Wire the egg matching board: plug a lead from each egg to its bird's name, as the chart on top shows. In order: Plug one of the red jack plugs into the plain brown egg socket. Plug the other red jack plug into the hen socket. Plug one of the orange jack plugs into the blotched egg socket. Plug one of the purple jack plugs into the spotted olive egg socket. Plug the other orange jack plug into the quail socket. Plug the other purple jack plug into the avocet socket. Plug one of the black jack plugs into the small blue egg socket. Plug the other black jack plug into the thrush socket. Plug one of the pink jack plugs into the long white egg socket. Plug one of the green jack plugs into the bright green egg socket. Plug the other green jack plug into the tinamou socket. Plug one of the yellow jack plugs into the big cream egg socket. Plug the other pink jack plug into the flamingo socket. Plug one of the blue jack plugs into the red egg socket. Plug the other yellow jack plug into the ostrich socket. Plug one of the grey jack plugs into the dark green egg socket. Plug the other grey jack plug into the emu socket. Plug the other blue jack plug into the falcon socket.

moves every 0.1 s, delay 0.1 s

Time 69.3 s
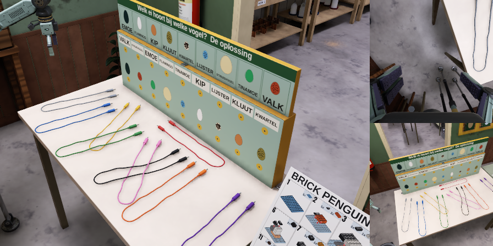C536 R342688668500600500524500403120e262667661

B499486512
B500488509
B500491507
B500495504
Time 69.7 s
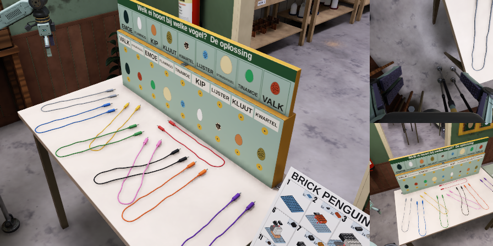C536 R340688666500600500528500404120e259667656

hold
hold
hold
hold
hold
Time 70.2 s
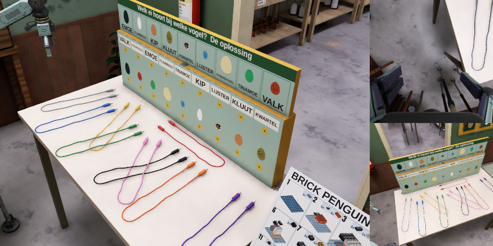C536 R339688665500600500528500404120e259667655

R500500499
R502501497499501499500
R503502494497501499500
R504503492496501499500e500500500
R505504489496502498500e498498499
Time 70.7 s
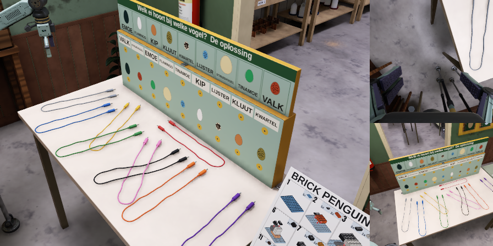C536 R340688664501600498527498404120e259668655

R506504486494502497500e497500499
R507505483493502497500e499503500
R508505480492502496500e499504500
R509505477490503496500e499503500
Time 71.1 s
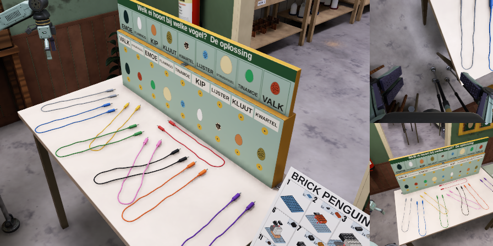C536 R343690657505599489524488404120e259668655

R509504474488503496500e499504500
R509503471487503496500e499504500
R510502468486503495500e499504500
R510500465485502495500e496503499
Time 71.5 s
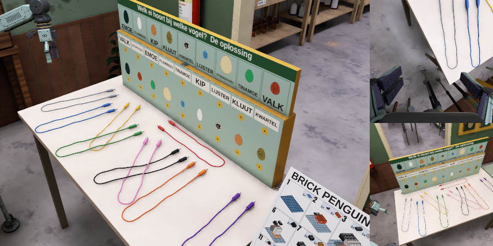C536 R347692646510596472519471406120e258669655

R509499462483502495500e496505499
R509496460482502495500e496506499
R509492458480501495500e499508500
R508488457478500496500e499508500
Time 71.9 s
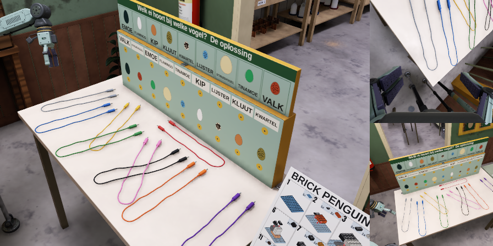C536 R351691630515585450513448415120e257670655

R507484456476500496500e497505499
R507481456475499497500e497506499
R507476457474498498500e496507499
R506472460473497499500
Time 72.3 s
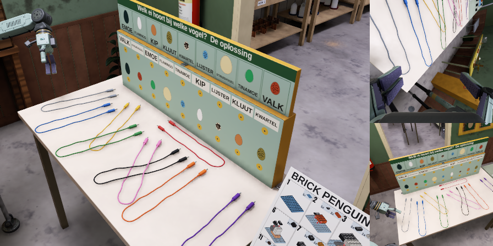C536 R354684611519563425511423438120e256673655

R506467463470497500500
R506463467469496502500e496506499
R507461473469495504500e492493497
R508458479468494506500e493498498
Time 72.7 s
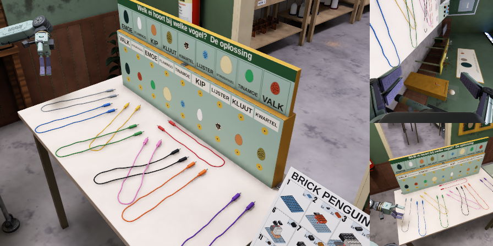C536 R356670597523528407515404475120e256678655

R510457485466494508500e496510498
R512458493466493510500e497512498
R514459499464493513500e495511497
R517465507465494515500e495511498
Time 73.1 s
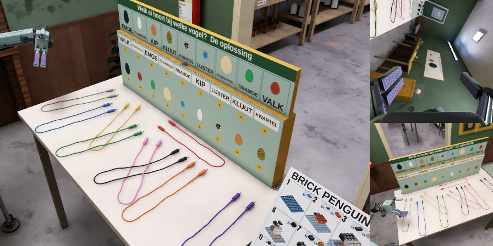C536 R361653591531485406528407523120e254679654

R520470514465494517500e496509498
R523478519464494520500e494513497
R525485522465495523500e495511497
R528495524464497525500e495510498
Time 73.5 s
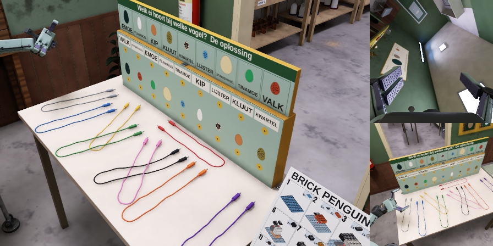C536 R368641596544455422543434562120e252683653

R529507525464498527500e495511497
R529517523465499529500e494510496
R528528518466501531500e495512496
R527538511468503532500e497511497
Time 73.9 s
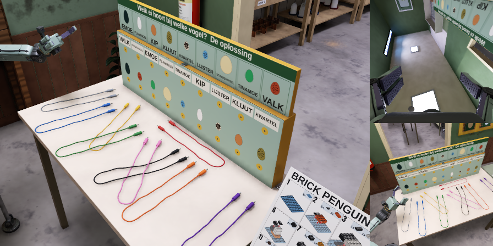C536 R380643606567444451555493583120e251687652

R526545503470505533500e500510498
R522548493474507532500e503507500
R519549483478509531500e506503503
R516550473482511530500e512502505
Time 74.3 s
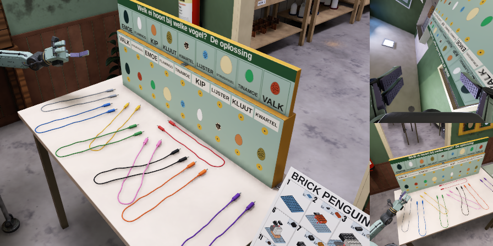C536 R392663606588466466548558566120e251691651

R510548464485513529500e514501506
R502547456485517531500e515498507
R494543454479521536500e516492508
R491533467475518539500e515489507
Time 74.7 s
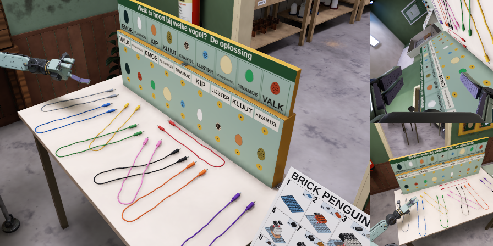C536 R395683590588496452526588540120e257692653

R493521484475511537500e511488506
R497513500479503533500e508487504
R499509506481499530500e507488503
R499507509482497530500e505490503
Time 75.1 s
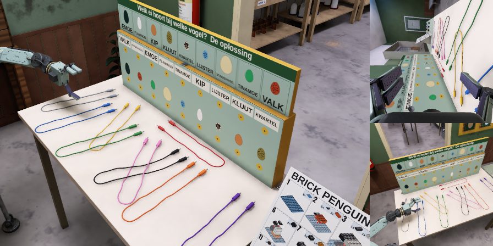C536 R392692585576519438480598505120e261688656

R498507510483495529500e506489502
R498506511484493529500e506488502
R498505511484491530500e505488503
R497504512484490530500e507488502
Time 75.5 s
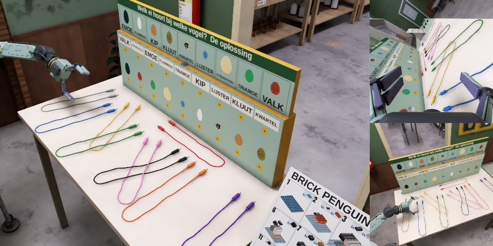C536 R391694589570535438442579479120e263683657

R497504512485488529500e506489502
R496503513486487528500e504489502
R495503513487486527500e505490503
R495500513487485527500e505491502
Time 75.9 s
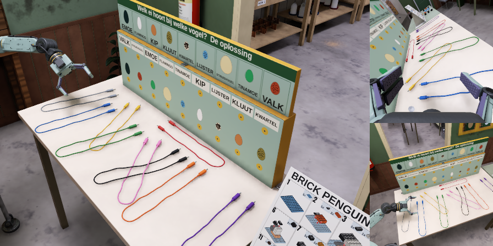C536 R390696594563550440422542453120e266679658

R495499514488483527500e506490502
R495499514489482526500e505489501
R495499514490481524500e505490501
R494498513490481523500e504492501
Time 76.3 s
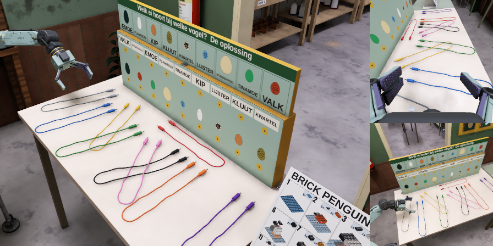C536 R388696599557561445426507433120e268674658

R494495514491480523500e505488501
R493496514492479522500e506489500
R493496513492480521500e506491500
R493494514493479519500e505491500
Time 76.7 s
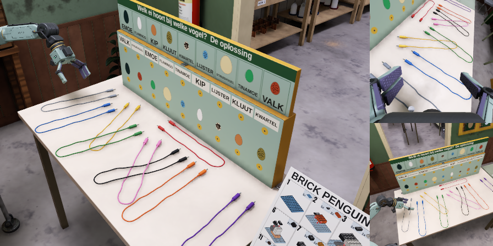C536 R385694606549573452456474414120e270670659

R493494513493479518500e505492500
R493493512494479517500e505492500
R493494512495479517500e506491500
R493493512496479516500e506491500
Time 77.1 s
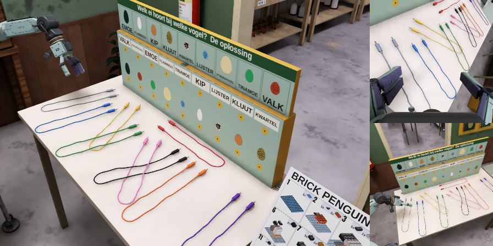C536 R382692611543580458488459410120e271667659

R493493511496480514500e504493500
R492492509496480513500e503495500
R492492508497481513500e504493500
R492493506498482512500e506491499
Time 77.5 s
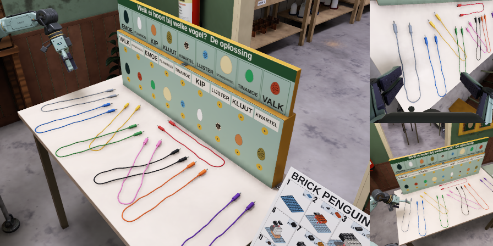C536 R379689615537586465524455414120e273664659

R493493503499484512500e507491500
R492494499500485511500e509492500
R492494496501487511500e510490500
R491496492503490510500e511487499
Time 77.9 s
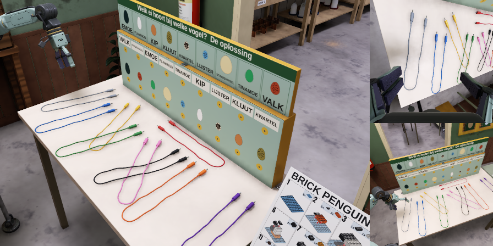C536 R376686617530591472552460425120e276660658

R491496488504492510500e513487499
R490497485505494509500e514486498
R490498483507495509500e515485498
R489499484508497508500e516485497
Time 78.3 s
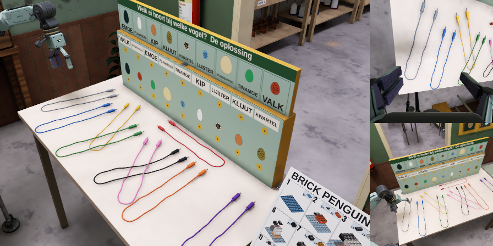C536 R372684612520596480566472430120e281655658

R490499484508498507500e516486497
R490499485507499506500e515487496
R490500486507499505500e514488496
R491500488507500505500e513488496
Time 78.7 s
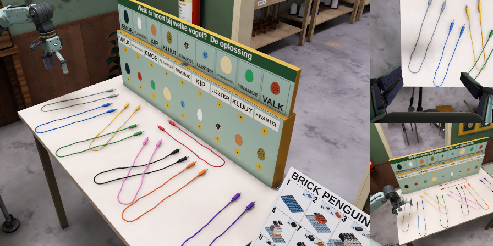C536 R367684605509599493571489431120e287649656

R493499491506500504500e511490497
R494500493505500503500e509493497
R495500495504500502500e506495498
R496500497e504497498
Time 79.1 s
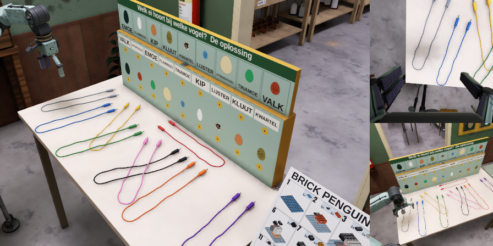C536 R364684601504600502572498431120e292644655

R498499498501500501500e502498499
hold
hold
hold
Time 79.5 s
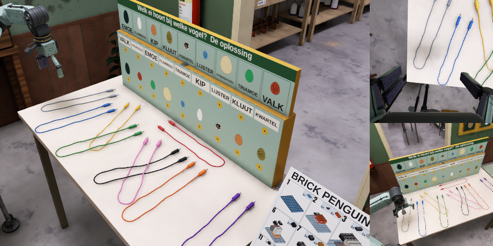C536 R363683601503600504572500431120e293644654

hold
B501498501
B502495502
B503492503
B504489504
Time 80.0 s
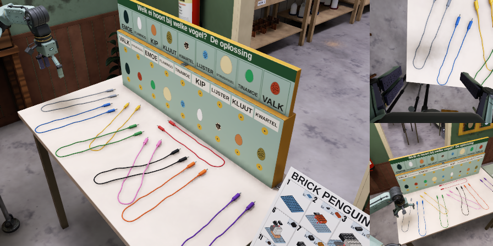C536 R364683600503600504572500431120e294644654

B506486505
B507483507
B508480508
B509477509
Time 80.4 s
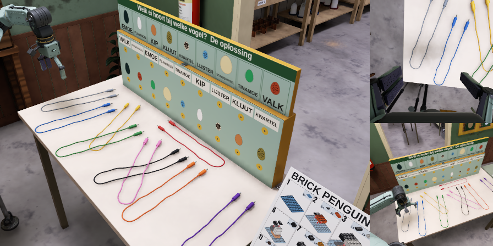C536 R367683597503600504573500432120e296644650

B510475509
B511473510
B513470511
B514467513
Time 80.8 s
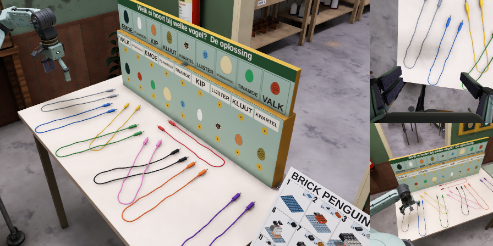C536 R373683592503600504575500434120e300644643

B514465514
B515463514
B516461515
B517459515
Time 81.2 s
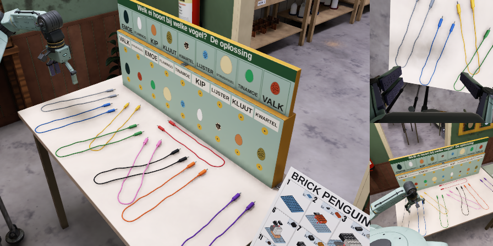C536 R381683585503600504578500437120e306644633

B517458516
B518457516
B519456518
B519454518
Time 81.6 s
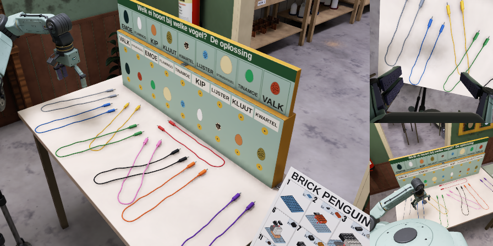C536 R390683578503600504580500440120e315644622

B519454518
B519454517
B519454517
B519453518
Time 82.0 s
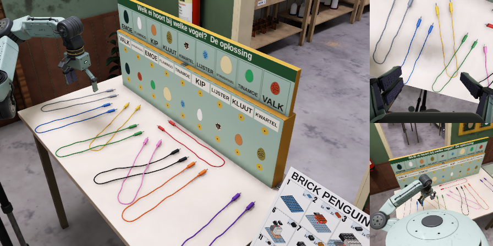C536 R404683569503600504584500445120e324644610

B519454518
B519454518
B520453518
B519454518
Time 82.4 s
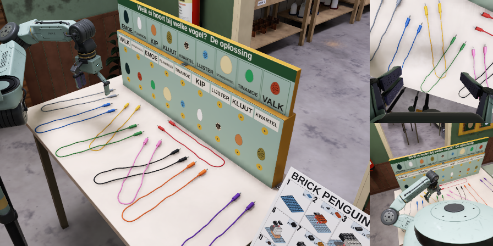C536 R415683562502600504586500449120e335644598

B519455517
B518456517
B518457516
B517460515
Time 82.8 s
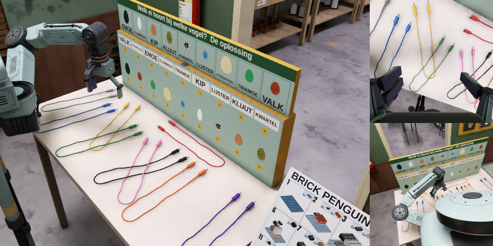C536 R429683554502600504589500454120e345644587

B516461515
B515463515
B514464514
B514466513
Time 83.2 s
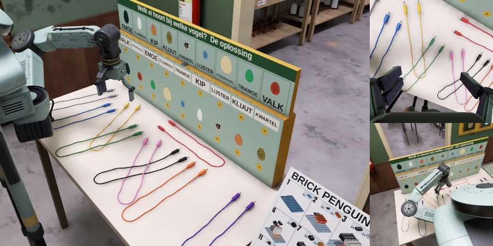C536 R440683549502600505591500458120e355644578

B513469512
B512472511
B511473510
B510476509
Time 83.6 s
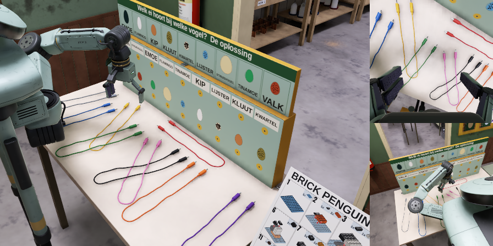C536 R448683545502600505592500461120e363644571

B508479508
B507482507
B506484506
B505488504
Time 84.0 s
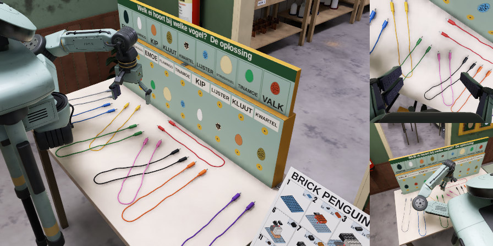C536 R454683543502600505593500463120e369644566

B504491503
B503494503
hold
hold
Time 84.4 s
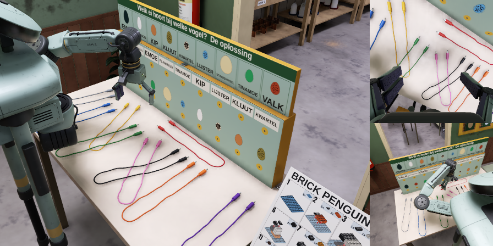C536 R457683542502600505593500464120e372644564

hold
R506502505500500500460
R513506510500498500460
R518513514500491500460
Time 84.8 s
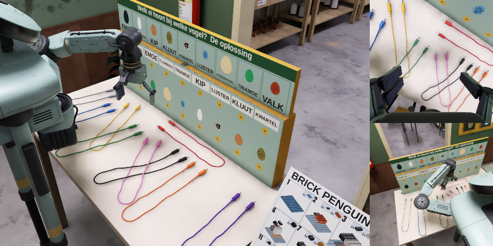C536 R458684543502600505593500464118e372644564

R520520516501482500460
R521525516502474499460
R520529516503468499460e517501505
R520531516503465500460e521509509
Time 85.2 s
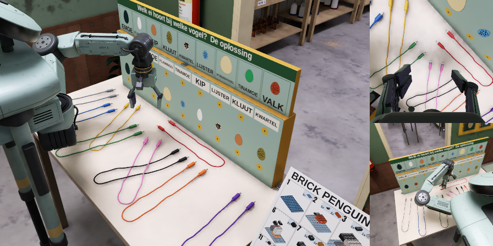C536 R467693550500600506600500492085e378643566

R520531515502465500460
R519532514502465500460
R518532514503466500464
R516532512503471500500
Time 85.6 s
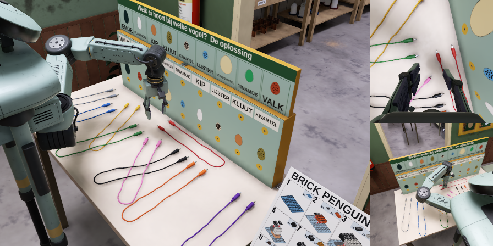C536 R475706556495600508591501542049e388645569

R514531511502478500500
R509525507501488500500e512506503
R505519504e506505502
R502510501
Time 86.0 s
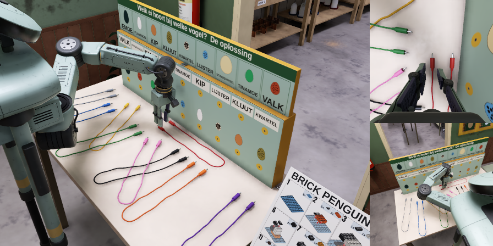C536 R480718560492599509576500565026e396648571

hold
hold
hold
R500501500
R500503500
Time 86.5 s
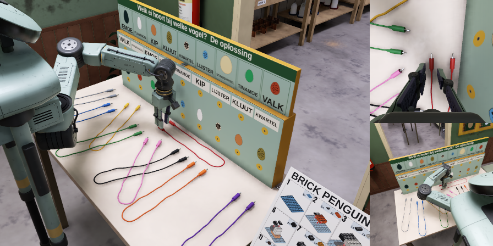C536 R480719560493599509577500564026e396649571

R500505500500499500500
R501506500
R501506500
R500506500
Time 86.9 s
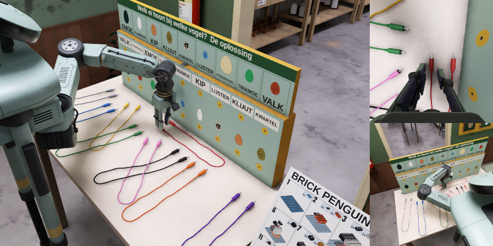C536 R480721560493599509576500565026e397649571

R500506499
R500506500
R500506500
R500506500
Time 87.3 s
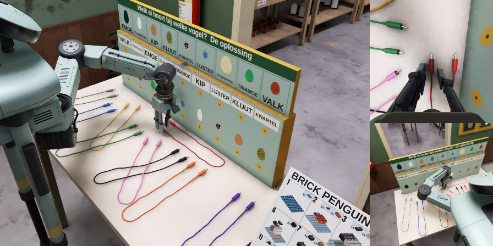C536 R480724560493599509576500565026e397651572

R500505500
R500505500
R500504500
R500504500
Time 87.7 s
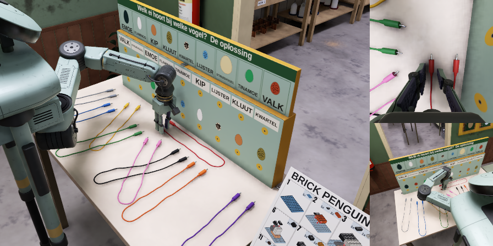C536 R480726560493599509576500565026e397652572

R500503500
R500503500
R500503500
R500500500
hold
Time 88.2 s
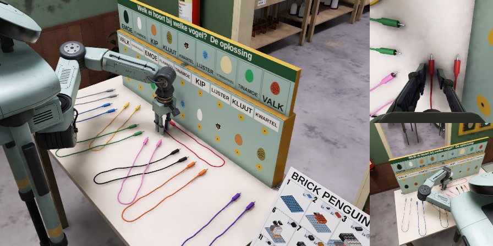C536 R480727560493599509576500565026e397653572

hold
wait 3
R500501500500500500474
hold
hold
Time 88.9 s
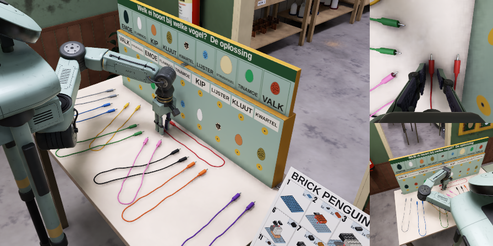C536 R480727560493599509576500565026e397653572

hold
hold
hold
R502494497
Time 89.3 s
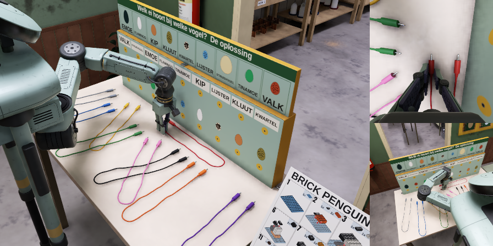C536 R480727560493599509576500565012e397653572

R506487493
R513482484500504500500
R519482474500509500500
R526483465500518500500e529492497
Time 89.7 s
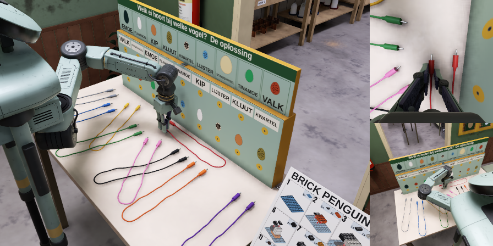C536 R482724558493599509576500565012e400651572

R528487461499527500500e534495496
R530490459499532500500e535499496
R530492458500533500500e538501494
R530494458500534499500e539502492
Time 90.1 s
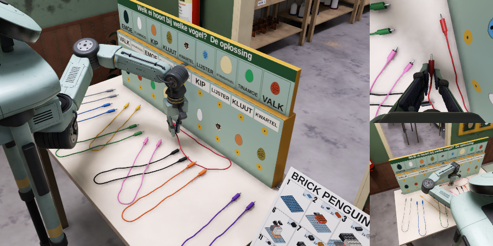C536 R494717541496599511594500533012e414649570

R531495457500535499500e539504491
R530497459499533500500e539505489
R530498458499533500500e539506487
R532499458500534500500e539507485
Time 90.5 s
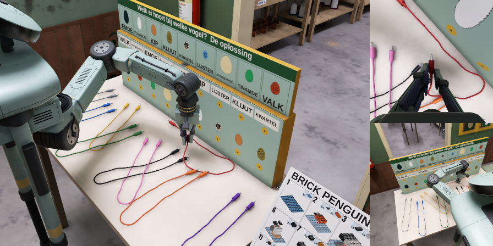C536 R505715525501599511599500490012e431650566

R533499460500534499500e538507483
R535499462500533499500e538506480
R537498465500531499500e537507478
R538499471500522500500e535507477
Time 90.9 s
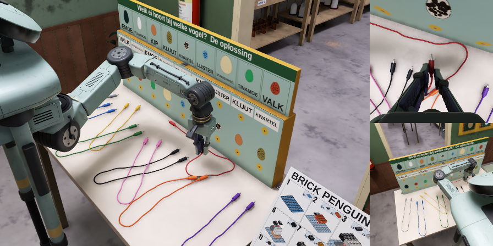C536 R519714508506599509583500444012e447653559

R535499480499512500500e528504479
R527500491e519504485
R519501500500501499500
R510501503
